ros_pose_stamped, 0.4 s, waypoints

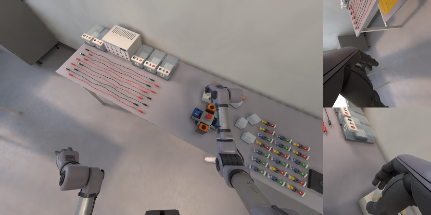R 584 -323 172, 1 0 -100, 98 18 1, 34, tips 14 23 124, 23 71 125, 5 72 125, -11 40 66, -27 38 59. L 189 449 262, -34 69 -64, -94 -21 27, 96, tips 15 12 123, 26 -105 124, 5 -106 125, -16 -106 122, -40 -102 103. Base. Camera 216 -2 917, 36 -1 -93, -3 -100 0
right_pose: {position: {x: 0.5836, y: -0.3233, z: 0.1724}, orientation: {x: 0.639, y: 0.769, z: 0.001, w: 0.004}}
right_gripper: {position: 0.0337}
right_thumb: {thumb_x: 0.0144, thumb_y: 0.0227, thumb_z: 0.1243}
right_index: {index_x: 0.0227, index_y: 0.0711, index_z: 0.1250}
right_middle: {middle_x: 0.0050, middle_y: 0.0716, middle_z: 0.1255}
right_ring: {ring_x: -0.0113, ring_y: 0.0400, ring_z: 0.0658}
right_little: {little_x: -0.0271, little_y: 0.0378, little_z: 0.0594}
left_pose: {position: {x: 0.1890, y: 0.4485, z: 0.2617}, orientation: {x: -0.670, y: 0.608, z: 0.397, w: 0.157}}
left_gripper: {position: 0.0960}
left_thumb: {thumb_x: 0.0150, thumb_y: 0.0120, thumb_z: 0.1231}
left_index: {index_x: 0.0259, index_y: -0.1055, index_z: 0.1244}
left_middle: {middle_x: 0.0050, middle_y: -0.1062, middle_z: 0.1253}
left_ring: {ring_x: -0.0161, ring_y: -0.1064, ring_z: 0.1217}
left_little: {little_x: -0.0397, little_y: -0.1020, little_z: 0.1032}
base: {forward: 0.0000, left: 0.0000, turn_left: 0.000}

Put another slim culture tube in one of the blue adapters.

right_pose: {position: {x: 0.6397, y: -0.3659, z: 0.1700}, orientation: {x: 0.652, y: 0.758, z: 0.002, w: 0.002}}
right_gripper: {position: 0.0338}
right_thumb: {thumb_x: 0.0145, thumb_y: 0.0225, thumb_z: 0.1243}
right_index: {index_x: 0.0223, index_y: 0.0712, index_z: 0.1250}
right_middle: {middle_x: 0.0050, middle_y: 0.0717, middle_z: 0.1255}
right_ring: {ring_x: -0.0113, ring_y: 0.0400, ring_z: 0.0659}
right_little: {little_x: -0.0274, little_y: 0.0378, little_z: 0.0595}
left_pose: {position: {x: 0.1889, y: 0.4486, z: 0.2619}, orientation: {x: -0.669, y: 0.608, z: 0.398, w: 0.157}}
base: {forward: -0.0001, left: 0.0003, turn_left: 0.000}
